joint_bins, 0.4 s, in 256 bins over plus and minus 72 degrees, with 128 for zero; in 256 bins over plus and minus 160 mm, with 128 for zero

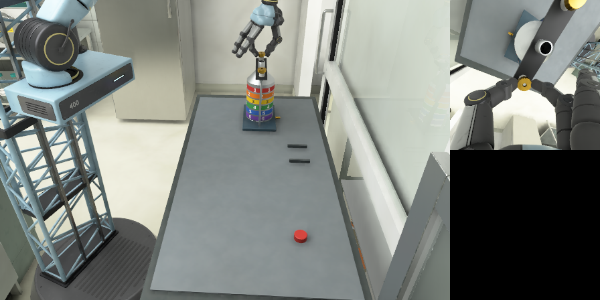R joints -77 49 -42 81 32 70 163, 514 584 263, -9 -9 -99, -67 -73 13, 24, tips 0 -26 175, 30 108 171, 0 21 178, -30 98 175. Torso joints 652. Base. Camera 1009 -757 787, -36 74 -57, 90 43 -1

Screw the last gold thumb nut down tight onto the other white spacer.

129 127 132 128 123 126 111 43 128 121 129 128 128 128 128 138 131 128 128 128 128 128 128 128
